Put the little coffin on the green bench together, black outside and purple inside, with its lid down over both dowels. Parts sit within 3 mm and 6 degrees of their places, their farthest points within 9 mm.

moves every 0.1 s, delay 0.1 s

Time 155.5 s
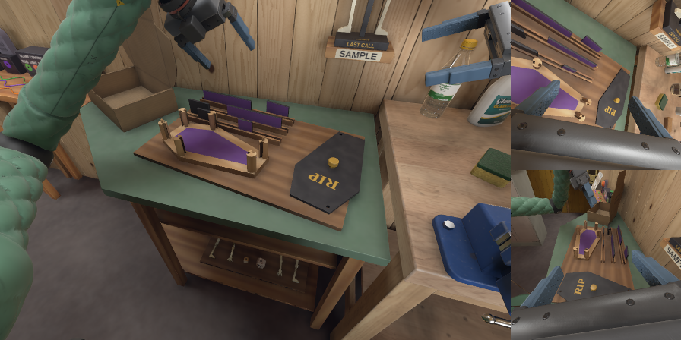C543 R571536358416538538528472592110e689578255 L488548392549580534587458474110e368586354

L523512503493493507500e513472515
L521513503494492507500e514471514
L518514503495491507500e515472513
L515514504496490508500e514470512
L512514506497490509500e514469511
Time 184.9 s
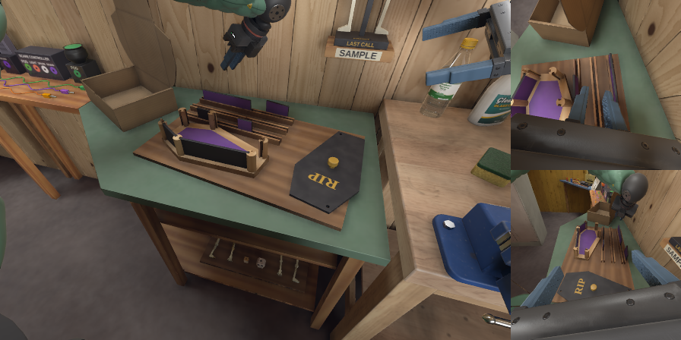C543 R571536358416538538528472592110e689577255 L479569434443578526562520576024e401497362

L503490506512490502500
L502491505511492502500
L502492504509493502500
L501494503507495501500
L500495502505497500500
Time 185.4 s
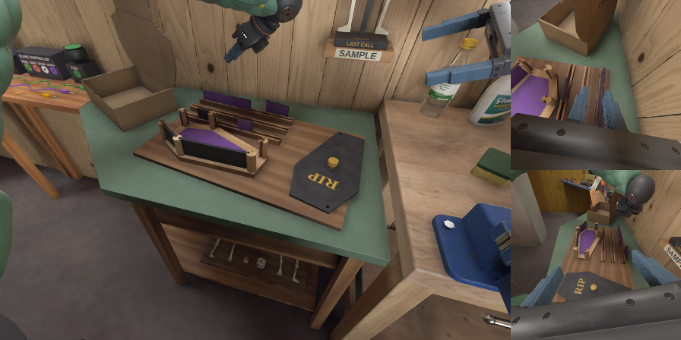C543 R571536358416538538528472592110e689577255 L481565438435569530546505588024e408495363

L500496501504498500500
hold
hold
hold
hold
hold
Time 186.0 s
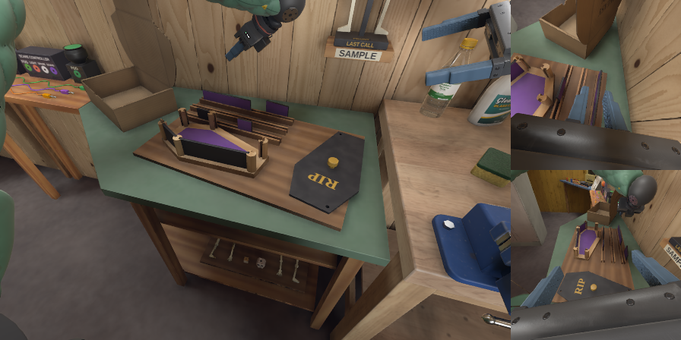C543 R571536358416538538528472592110e689577255 L482563439433567532543500590024e409494363

L498498498
hold
L498499499
hold
hold
L493506505
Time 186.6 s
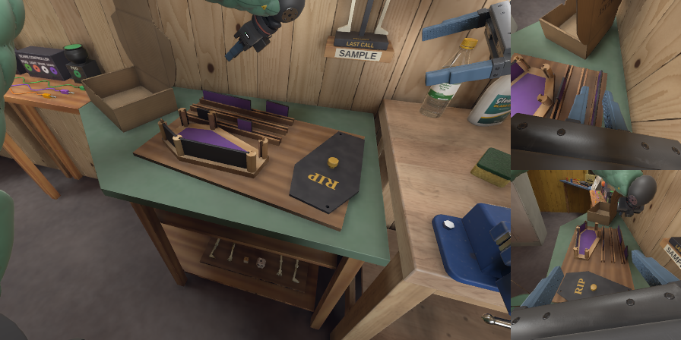C543 R571536358416538538528472592110e689577255 L482564438433567532543500590024e409494363

L487514511500499500508
L482523516
L480528519
L479534520
L480536518
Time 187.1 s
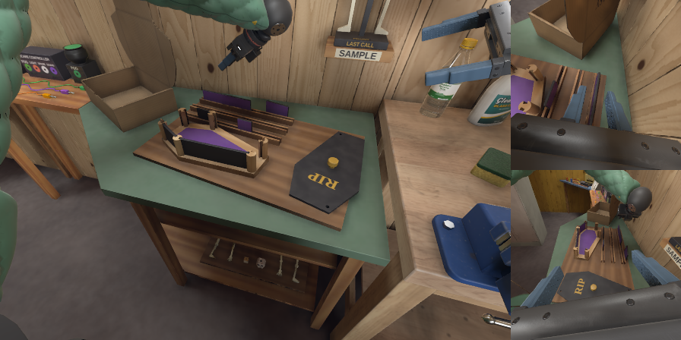C543 R571536358416538538528472592110e689577255 L474575446433567531542500591032e407500365

L486534513
L492529507
L496522502
L497515500
L498508499
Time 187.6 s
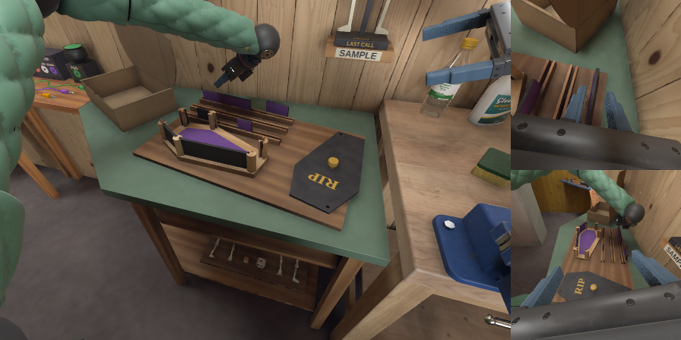C543 R571536358416538538528472592110e689577255 L469590451433567531543500590032e406509368

hold
hold
hold
L499507499
L499515499
L499520499
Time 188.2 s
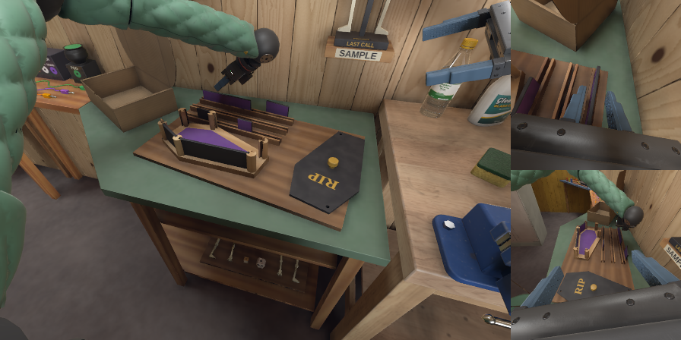C543 R571536358416538538528472592110e689577255 L469593451433567532543500590032e406511369

L499518500
L499515499e510510506
L499510499
hold
hold
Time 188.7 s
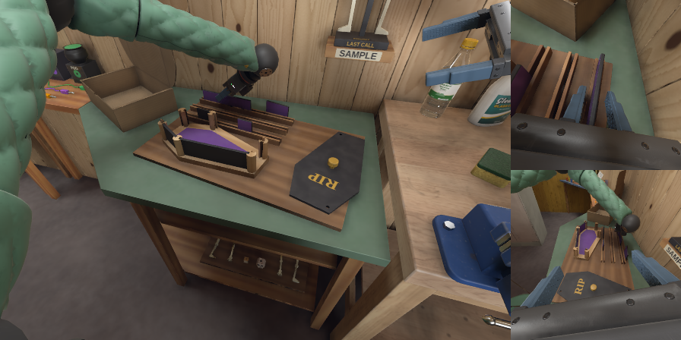C543 R571536358416538538528472592110e689577255 L469602451433567532543500590032e407515370

hold
L498499499500500500468
hold
L499499499
hold
hold
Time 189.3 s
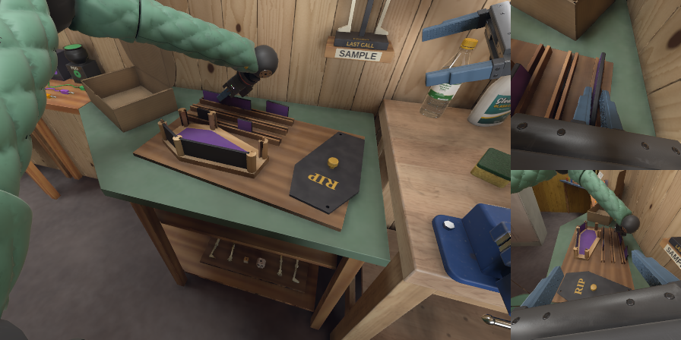C543 R571536358416538538528472592110e689577255 L469603451433567531543500590007e407515370

hold
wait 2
L499486499
L499473499
L500460495501501500500
L502455488501502500500
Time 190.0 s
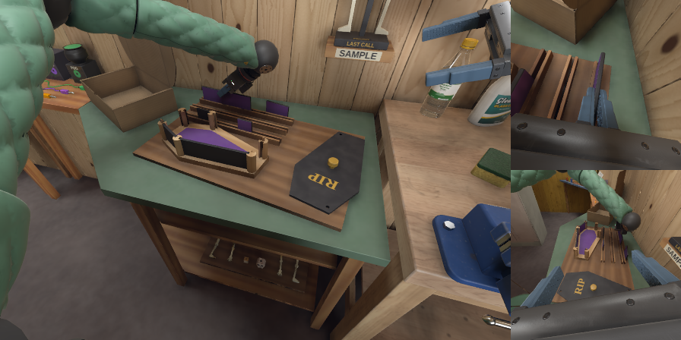C543 R571536358416538537528472592110e689577255 L469599451433567532543500590007e406513369

L505457475500504500500
L508466463499505500500e493479489
L510476453500507500500
L511486449500507500500
L511494448499508500500
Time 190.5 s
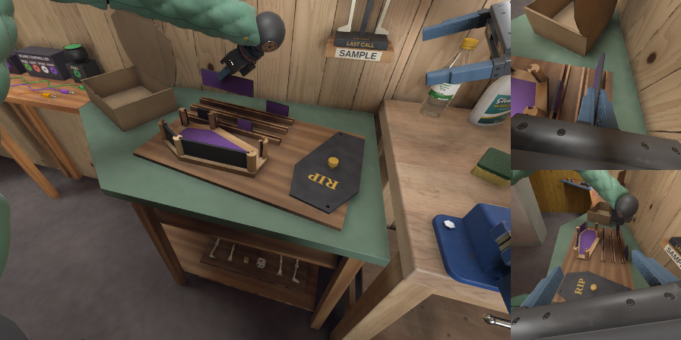C543 R571536358416538538528472592110e689577255 L473579436436567538551499586007e400501363

L512498447499508500500e497493496
L512499446500508500500e500492496
L512500447500507500500e502494498
L511502453499507500500e503498500
L509503462499506500500e504500502
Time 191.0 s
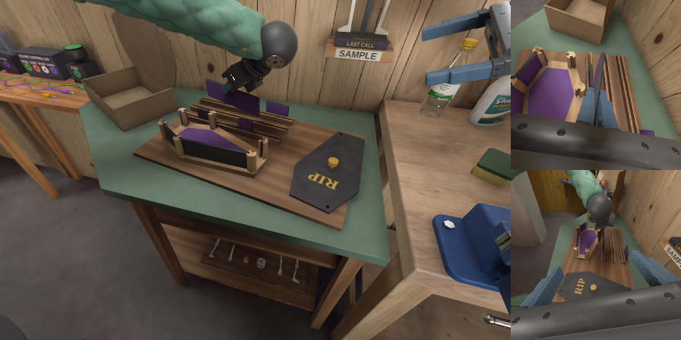C543 R571536358416538537528472592110e689577255 L480577409442566547563499578007e396495359

L505508474e506504504
L501511487500502500500e506507506
L500509495e505507506
Le504504504
hold
